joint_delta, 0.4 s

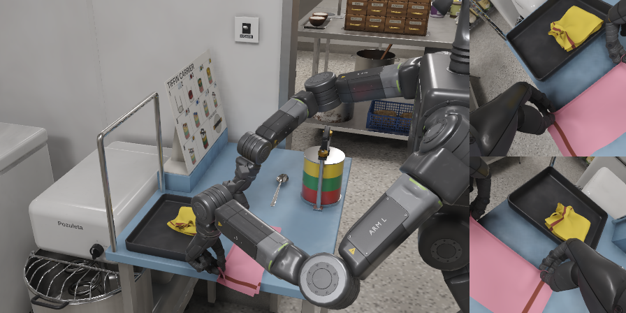R joints 71 19 -96 80 -117 61 -115, 475 -9 845, -38 9 -92, 92 12 -37, 0, tips 16 40 124, 24 52 125, 5 49 125, -10 43 56, -22 42 51. L joints 37 29 -36 84 47 -86 24, 476 187 846, -44 -11 -89, -89 16 42, 0, tips 16 -41 123, 24 -54 125, 6 -52 124, -10 -43 56, -22 -42 51. Torso joints 368. Base. Camera 160 1109 1642, 26 -85 -45, -96 -29 0

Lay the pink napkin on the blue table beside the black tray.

R502500500500499501500500t500505498i499499499m501501498r500498503l501499503 L503498500496500499499500t500496498i499501498m500499500r500501502l501501502 B500500500
